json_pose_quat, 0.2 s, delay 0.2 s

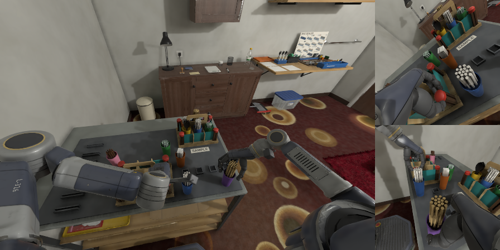R 376 -244 97, -38 32 -87, 65 76 0, 62, tips 15 9 124, 24 85 125, 6 86 125, -10 40 66, -21 40 59. L 374 29 113, 0 0 -100, -100 -1 0, 22, tips 16 -27 124, 24 -64 125, 6 -64 125, -10 -43 56, -22 -42 51. Base. Camera 115 -15 646, 73 -12 -67, -16 -99 0
{"right": {"position": [0.376, -0.244, 0.097], "rotation": [0.243, -0.332, -0.907, -0.088], "gripper": 0.062, "thumb": [0.015, 0.009, 0.124], "index": [0.024, 0.085, 0.125], "middle": [0.006, 0.086, 0.125], "ring": [-0.010, 0.040, 0.066], "little": [-0.021, 0.040, 0.059]}, "left": {"position": [0.374, 0.029, 0.113], "rotation": [0.000, -0.710, 0.705, 0.000], "gripper": 0.022, "thumb": [0.016, -0.027, 0.124], "index": [0.024, -0.064, 0.125], "middle": [0.006, -0.064, 0.125], "ring": [-0.010, -0.043, 0.056], "little": [-0.022, -0.042, 0.051]}, "base": [0.000, 0.000, 0.000]}

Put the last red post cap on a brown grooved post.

{"right": {"position": [0.376, -0.244, 0.098], "thumb": [0.015, 0.008, 0.124]}, "left": {"position": [0.374, 0.030, 0.112], "rotation": [0.000, -0.710, 0.704, 0.001], "gripper": 0.030, "thumb": [0.016, -0.022, 0.124], "index": [0.025, -0.068, 0.125], "middle": [0.006, -0.069, 0.125], "ring": [-0.011, -0.042, 0.056]}}
